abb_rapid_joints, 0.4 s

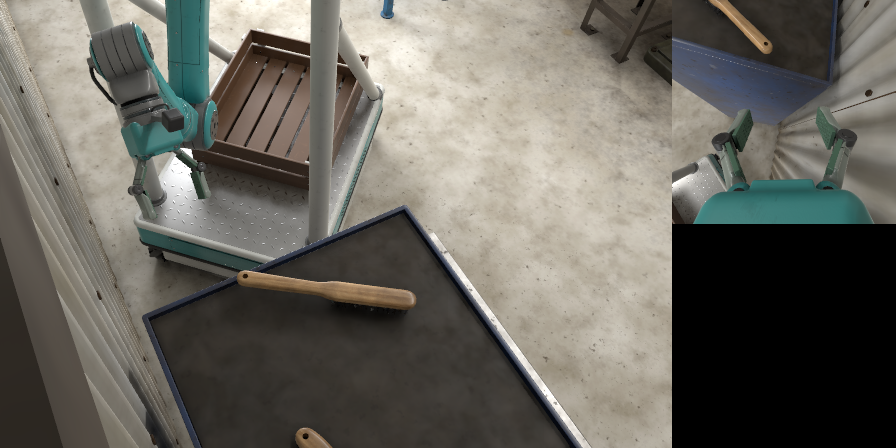R joints -10 20 137 26 -112 -33, 805 183 1043, 54 50 -68, 81 -53 24, 81. Camera 1310 553 1854, -55 -13 -82, -29 96 4
MoveAbsJ [-10.0,19.9,136.9,25.7,-112.4,-32.9], vmax, fine, tool0;
g_MoveTo 80.6;

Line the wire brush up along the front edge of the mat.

MoveAbsJ [-14.0,29.3,132.8,32.1,-111.8,-40.1], vmax, fine, tool0;
g_MoveTo 71.3;
